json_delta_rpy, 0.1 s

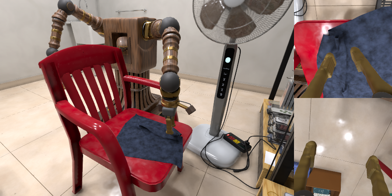R 475 -239 453, 0 0 -100, 0 100 0, 100. L 469 571 432, -14 2 -99, 96 27 -13, 32. Camera 987 797 826, -75 -50 -42, -56 83 0

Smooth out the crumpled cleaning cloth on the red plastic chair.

{"left": {"position": {"x": 11.3, "y": -16.0, "z": -0.6}, "rotation": {"roll": 0.1, "pitch": -0.9, "yaw": 0.5}, "grip": 0.37}}
